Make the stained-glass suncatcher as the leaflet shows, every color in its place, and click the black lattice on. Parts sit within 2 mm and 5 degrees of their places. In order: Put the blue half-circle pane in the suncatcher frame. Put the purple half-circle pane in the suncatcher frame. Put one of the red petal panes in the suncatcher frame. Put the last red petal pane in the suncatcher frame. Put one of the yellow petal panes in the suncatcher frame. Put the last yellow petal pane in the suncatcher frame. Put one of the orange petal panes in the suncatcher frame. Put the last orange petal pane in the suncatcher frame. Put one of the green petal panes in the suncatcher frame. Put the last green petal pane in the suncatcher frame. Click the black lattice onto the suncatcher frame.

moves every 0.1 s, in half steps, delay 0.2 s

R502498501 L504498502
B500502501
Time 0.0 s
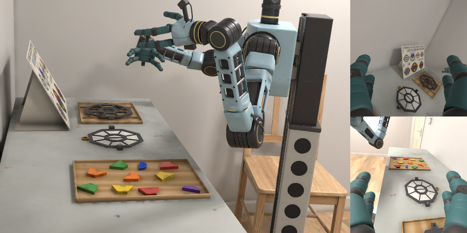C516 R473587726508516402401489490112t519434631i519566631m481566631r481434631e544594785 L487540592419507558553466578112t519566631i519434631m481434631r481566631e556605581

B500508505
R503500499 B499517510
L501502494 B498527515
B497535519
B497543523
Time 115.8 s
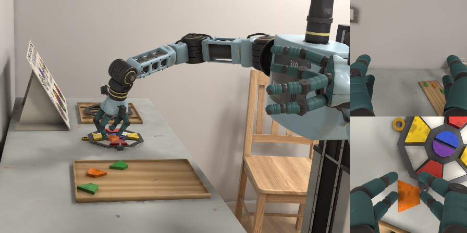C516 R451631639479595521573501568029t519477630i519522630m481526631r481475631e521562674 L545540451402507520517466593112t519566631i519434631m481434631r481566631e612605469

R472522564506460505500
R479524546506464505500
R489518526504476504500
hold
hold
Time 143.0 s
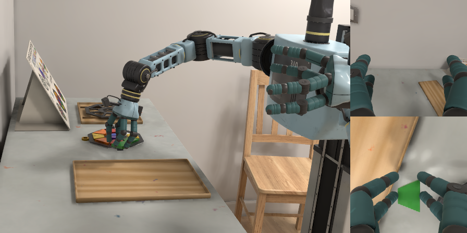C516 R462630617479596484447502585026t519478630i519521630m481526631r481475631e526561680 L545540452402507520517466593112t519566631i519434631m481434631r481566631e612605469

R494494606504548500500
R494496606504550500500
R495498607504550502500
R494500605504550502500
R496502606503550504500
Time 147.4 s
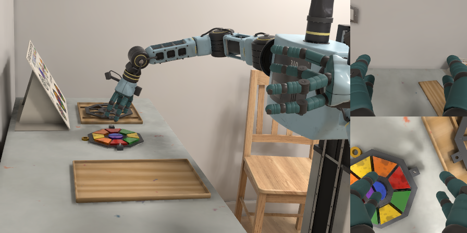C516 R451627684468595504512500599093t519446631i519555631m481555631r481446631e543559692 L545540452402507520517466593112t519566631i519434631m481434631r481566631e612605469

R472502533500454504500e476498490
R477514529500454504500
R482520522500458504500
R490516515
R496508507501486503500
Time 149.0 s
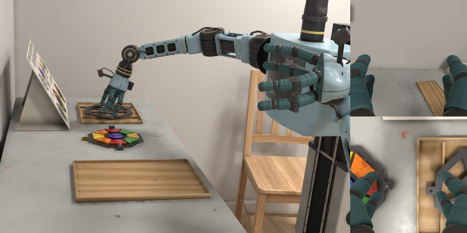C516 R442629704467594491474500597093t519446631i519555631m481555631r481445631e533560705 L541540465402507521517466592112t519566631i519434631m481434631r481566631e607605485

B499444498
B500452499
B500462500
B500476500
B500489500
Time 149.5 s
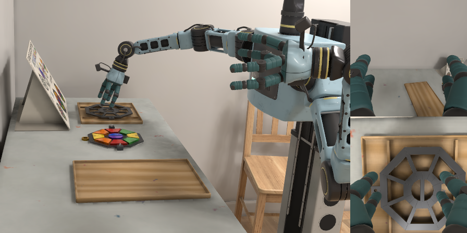C516 R435630733467594491475501597093t519446631i519555631m481555631r481445631e527560731 L533539493402507521517466593112t519566631i519434631m481434631r481566631e600605511

hold
hold
hold
hold
hold
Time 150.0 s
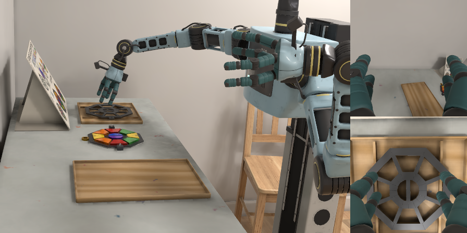C516 R434629735467594491475500597093t519446631i519555631m481555631r481445631e526560734 L532540495402507521517466592112t519566631i519434631m481434631r481566631e600605513

hold
hold
R504500497
R504512497
R505526498
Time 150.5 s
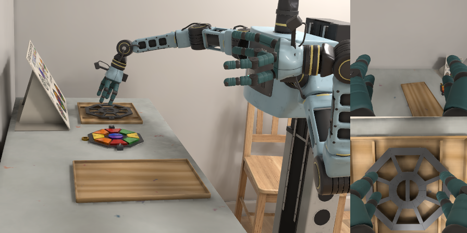C516 R434629736467594491475500597093t519446631i519555631m481555631r481445631e526560734 L532540496402507521517466592112t519566631i519434631m481434631r481566631e600605513

R505538498
R505542498
R504540497
R503534499t500505500i500493500m500494500r500506500
R503524499t500511500i500487500m500488500r500512500
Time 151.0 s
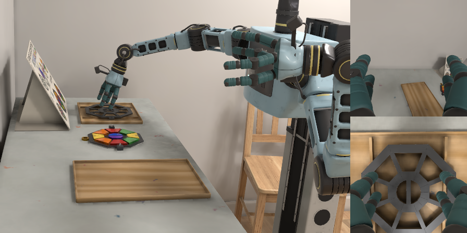C516 R434635736467594491475500597093t519446631i519555631m481555631r481445631e525561733 L532540496402507521517466592112t519566631i519434631m481434631r481566631e600605513

R503514499t500511500i500487500m500488500r500512500
R503506499t500511500i500488500m500488500r500512500
Rt500499500i500498501m500497501r500504501
Rt500501500i500496501m500491501r500509501
Rt500501500i500495500m500489501r500511501
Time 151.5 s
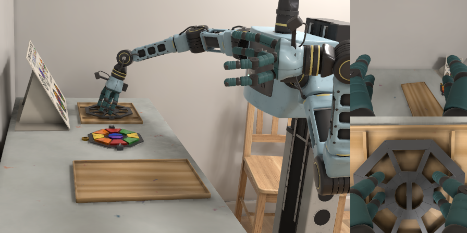C516 R434639735467594491475500597066t519458631i519541631m481549631r481453631e525562733 L532540496402507521517466592112t519566631i519434631m481434631r481566631e600605513

hold
hold
hold
hold
hold
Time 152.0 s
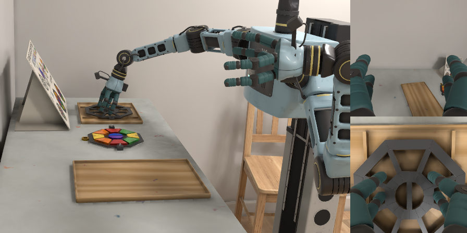C516 R434639735467594491475500597061t519459631i519536631m481549631r481453631e525562733 L532540496402507521517466592112t519566631i519434631m481434631r481566631e600605513

R502492501
R502482496
R506468479
R512456454m500489500
R521450419
R527454388
R531462368t500507499i500493499m500487499r500513498
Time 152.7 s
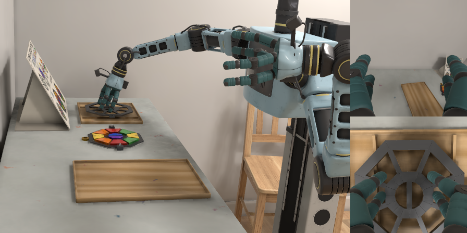C516 R436634730467594491475500597061t519459631i519536631m481544631r481458632e528560735 L532540497402507521517466592112t519566631i519434631m481434631r481566631e600605513

R533470358t500508499i500491499m500489499r500511498
R535476354t500502500i500501500m500498500r500501500
R535480354t500498500i500506500m500504500r500494500
R536486352
R536490352i500505500m500504500r500495500e462498478
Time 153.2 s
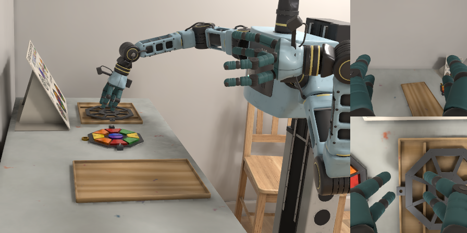C516 R441628705466594492475499597051t519465631i519532631m481533631r481468631e530559736 L532540496402507521517466592112t519566631i519434631m481434631r481566631e600605513

R535494354t500499500e453500470
R534498356500498500500e446498464
R533504367
R530510383
R523518411498498499500
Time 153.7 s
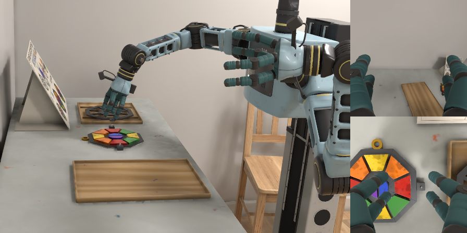C516 R448627673466594492475499597060t519462631i519538631m481538631r481462631e521559730 L532540496402507521517466592112t519566631i519434631m481434631r481566631e600605514

R516522437
R511518465
hold
R504504497
hold
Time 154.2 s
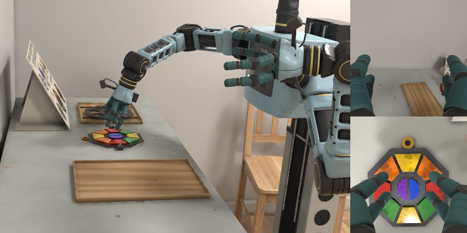C516 R451630660467594491474500597060t519462631i519538631m481538631r481462631e514561725 L532540496402507521517466592112t519566631i519434631m481434631r481566631e600605514

hold
R497488514499514497500t500494500i500506500m500506500r500494500
R495478529499530493500t500483500i500517500m500517500r500483500
R489474548497542492500
R486478563498546490500m500512500
R486482573498548490500i500505500
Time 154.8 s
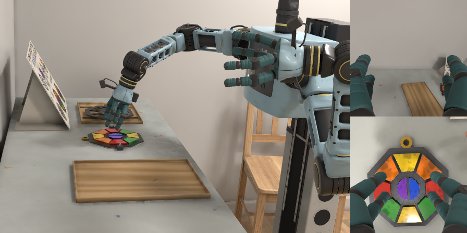C516 R451629663468595494482501598079t519452631i519547631m481547631r481453631e515560725 L532540496402507521517466592112t519566631i519434631m481434631r481566631e600605514

R485486580500548491500
R483488583501548494500
R483492588501548494500
R483494588500548496500
R486496591502548496500
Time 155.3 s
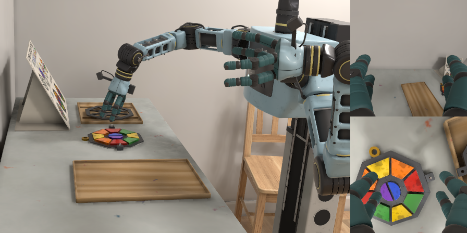C516 R447626678473596502516502599093t519445631i519555631m481555631r481446631e518559728 L532540496402507521517466592112t519566631i519434631m481434631r481566631e600605514

R486498591502548496500
R486500591504548497500
R486500591504548497500
R486502591504548500500
R486502591504548500500
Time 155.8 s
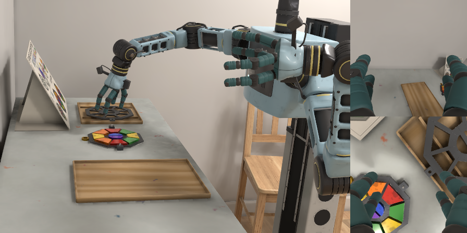C516 R444625694478597510544501590093t519445631i519555631m481555631r481446631e520559730 L532540496402507521517466592112t519566631i519434631m481434631r481566631e600605514

R488504590506548501500e497492501
R487506588505548503500e497496496
R488506586505548503500e496500496
R489510584507546504500e494504495
R491512580507546504500e487504491
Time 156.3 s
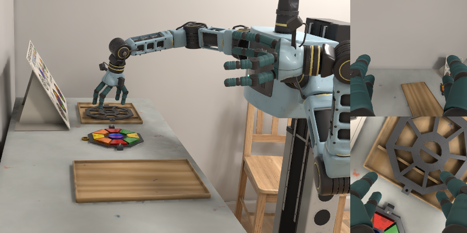C516 R441626714484597520574498568093t519445631i519555631m481555631r481446631e520559730 L532540496402507521517466592112t519566631i519434631m481434631r481566631e600605513

R491514576508546506500
R493516568508546506500
R495522555508546506500
R497524541508542506500
R501520525506528505500
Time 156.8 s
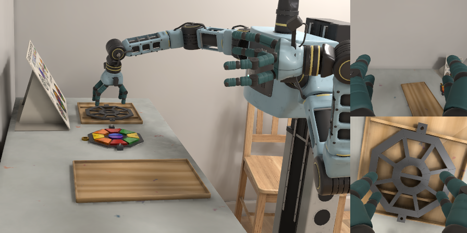C516 R439629729489595528590498543093t519445631i519555631m481555631r481446631e519559729 L532540496402507521517466592112t519566631i519434631m481434631r481566631e600605513

hold
hold
R502498501502502501500
R502498501
hold
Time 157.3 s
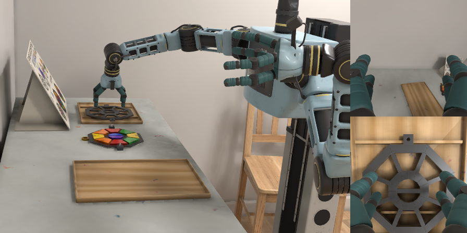C516 R439632734491594533597500526093t519445631i519555631m481555631r481446631e517561727 L532540496402507521517466592112t519566631i519434631m481434631r481566631e600605513

hold
R502516501
R500534500
R500542500
R501540498t500507500i500494500m500495500r500506500
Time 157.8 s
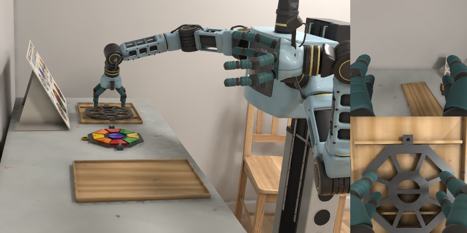C516 R439634734492594533597500525093t519445631i519555631m481555631r481446631e516562726 L532540496402507521517466592112t519566631i519434631m481434631r481566631e600605513

R503526499t500513500i500488500m500489500r500512500
R503516499t500512500i500488500m500489500r500512500
R502506501499500502500t500511500i500488500m500489500r500512500
Rt500505500i500495500m500502500r500499500
Rt500504500i500495500m500502500
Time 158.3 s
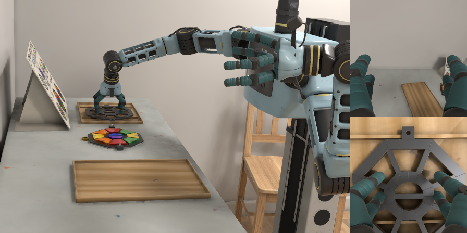C516 R439640734492594533597500525069t519458631i519543631m481549631r481452631e515563725 L532540496402507521517466592112t519566631i519434631m481434631r481566631e600605513

Rm500495501r500506501
Rt500505500i500492500m500488501r500512501
Rt500508499i500488499m500482500r500517500
Ri500489499r500517500
hold
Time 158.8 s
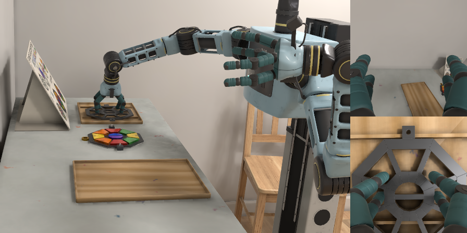C516 R438640734491594533597500525053t519466631i519534631m481548631r481453631e515563725 L532540496402507521517466592112t519566631i519434631m481434631r481566631e600605513

Rt500494501i500508501m500488500r500511500
Rm500486499r500512499
R503494499m500484499r500514499
R503486499i500504500m500482499r500516499
R503474499t500499500m500481499r500518500
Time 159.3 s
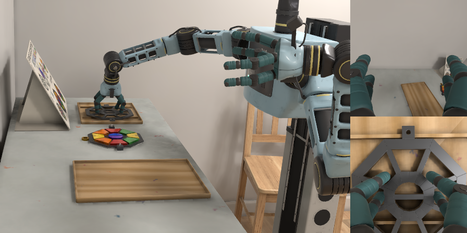C516 R439640734491594533597500525057t519463631i519537632m481548631r481452631e515563725 L532540496402507521517466592112t519566631i519434631m481434631r481566631e600605513

R502460501m500480499r500520499
R502458501m500478498r500522499
Rm500476498r500524499
R503484499m500475498r500526498
Rm500473497r500528498
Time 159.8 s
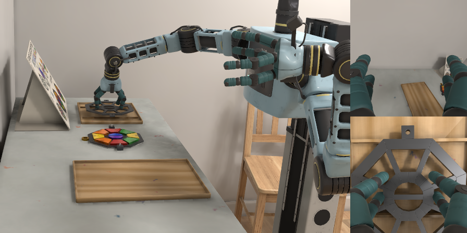C516 R439634734491594533597500525060t519462631i519538631m481547631r481452631e517562727 L532540496402507521517466592112t519566631i519434631m481434631r481566631e600605513

Rm500472497r500529497
Rm500470496r500531497
R504494497m500469496r500533496
R507482481m500467495r500535495
R512470459m500466495r500536495
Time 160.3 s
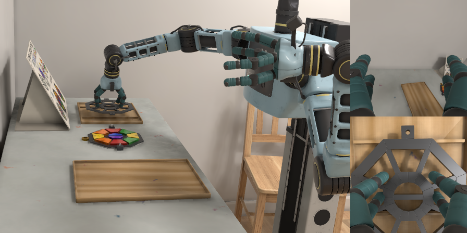C516 R439634734491594533597500525060t519462631i519538631m481547631r481453631e517561727 L532540496402507521517466592112t519566631i519434631m481434631r481566631e600605513

R517464426m500464494r500538494
R523466395m500463494r500539494
R528472378m500461493r500541493
R531478368m500460492r500542492
R532486364m500458492r500543491e475492478
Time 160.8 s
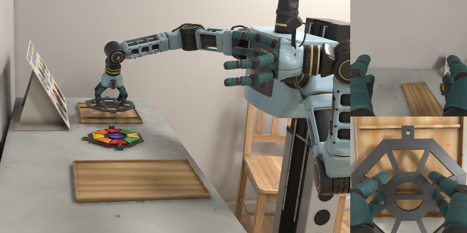C516 R442628720491594533597501525060t519462631i519538631m481547631r481453631e517560727 L532540496402507521517466592112t519566631i519434631m481434631r481566631e600605513

R533490362m500457491r500545490
R533494362m500456490r500546490
R533498362499500497500m500455490r500547489
R533504362m500454490r500548489
R533508367m500453489r500549489
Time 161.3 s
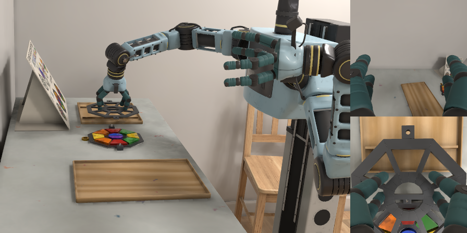C516 R448626693491594534597501525060t519462631i519538631m481547631r481453631e511559721 L532540496402507521517466592112t519566631i519434631m481434631r481566631e600605513

R530514378m500452489
R525518396498498499500
R521522423
R515524447r500549488
R510518471
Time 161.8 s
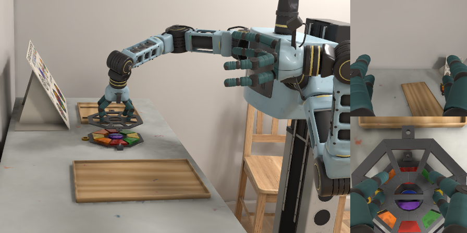C516 R453629669491594534597500525060t519462631i519538631m481547631r481454631e503562711 L532540496402507521517466592112t519566631i519434631m481434631r481566631e600606513

hold
Rm500451488
R502500501
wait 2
R501512503
R501526503500498500500
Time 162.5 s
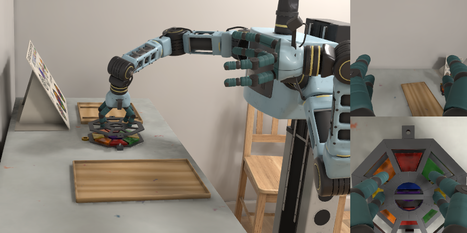C516 R454632665491594533597500526060t519462631i519538631m481547631r481454631e502563708 L532540496402507521517466592112t519566631i519434631m481434631r481566631e600606513

R501530503
R502526501
R502518501
R502514501
R502508501
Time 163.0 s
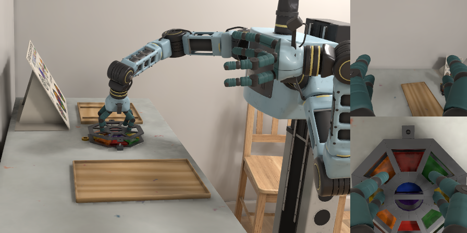C516 R454636666491594533596500527060t519462631i519538631m481547631r481454631e502564708 L532540496402507521517466592112t519566631i519434631m481434631r481566631e600606513

R502504501t500491500i500509500m500458493r500542493
Rt500479500i500520500m500469501r500531500
Ri500520500m500471502r500529502
Ri500514499m500473502r500527502
Rm500475501r500524501
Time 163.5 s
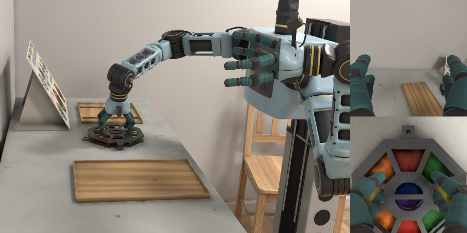C516 R454638666491594533596500526085t519449632i519549632m481547632r481453632e502565707 L532540496402507521517466592112t519566631i519434631m481434631r481566631e600606513

Rm500477501r500522501
Rm500480501r500519501
R501506503m500482501r500517501
Rm500484501r500515501
Rm500487501r500512501
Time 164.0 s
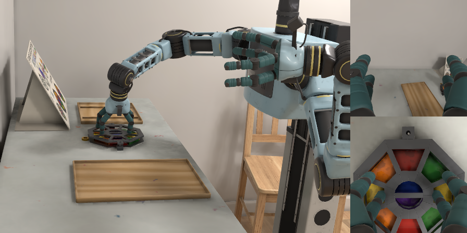C516 R454637665491594533596500527101t519441631i519559631m481547634r481453634e502565707 L532540496402507521517466592112t519566631i519434631m481434631r481566631e600606513

Rm500489500r500510500
Rm500491500r500508500
Rm500493500r500506500
Rm500496500r500504500
Rm500498500r500501500
Rm500500499r500500499
Rm500502499r500498499
Rm500504499r500496499
Rm500505499r500494499
Rm500506499r500493499
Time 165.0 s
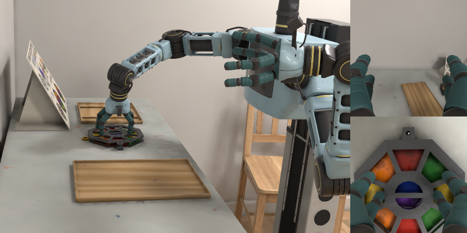C516 R454638665491594533596500527101t519441631i519559631m481550633r481451633e502565707 L532540496402507521517466592112t519566631i519434631m481434631r481566631e600606513

Rm500507499r500492499
Rm500506499r500493499
R502496501m500506499r500494499
R502482501r500496499
R499472515500502500500m500502500r500498499
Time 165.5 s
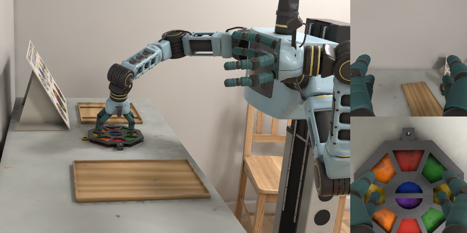C516 R454638666491594533596500527101t519441631i519559631m481557632r481442632e502565707 L532540496402507521517466592112t519566631i519434631m481434631r481566631e600606513

R490470546m500499500r500501500
R483480574m500499500
R478494588e523488538
R481506578
R487516552
